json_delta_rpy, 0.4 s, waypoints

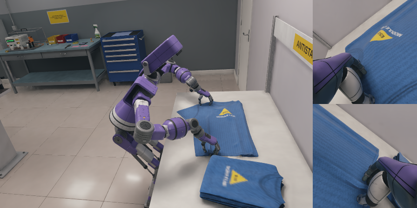R 474 -305 16, 0 0 -100, 100 -1 0, 36, tips 15 21 124, 21 72 125, 4 72 125, -12 72 122. L 445 278 16, 0 0 -100, -100 1 0, 57, tips 15 -11 124, 21 -83 125, 4 -83 125, -13 -83 122. Base. Camera 466 -1424 939, -22 86 -46, 98 18 -11

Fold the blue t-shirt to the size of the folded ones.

{"right": {"position": {"x": -0.9, "y": 0.2, "z": -4.4}, "rotation": {"roll": 0.0, "pitch": 0.1, "yaw": 0.0}, "thumb": {"thumb_x": -0.1, "thumb_y": 0.1, "thumb_z": 0.0}, "index": {"index_x": 0.9, "index_y": -0.2, "index_z": 0.9}, "middle": {"middle_x": 0.0, "middle_y": 0.9, "middle_z": 0.1}, "ring": {"ring_x": 0.0, "ring_y": 0.4, "ring_z": 0.5}}, "left": {"position": {"x": 0.0, "y": 0.0, "z": -4.0}, "rotation": {"roll": 0.0, "pitch": 0.1, "yaw": 0.0}, "grip": 0.60, "thumb": {"thumb_x": -0.1, "thumb_y": 0.4, "thumb_z": 1.0}, "index": {"index_x": 0.0, "index_y": -0.2, "index_z": 0.0}, "middle": {"middle_x": 0.0, "middle_y": -0.4, "middle_z": 0.2}, "ring": {"ring_x": 0.0, "ring_y": -0.2, "ring_z": 0.0}}, "base": {"forward": -0.1, "left": 0.2, "turn_left": 0.0}}
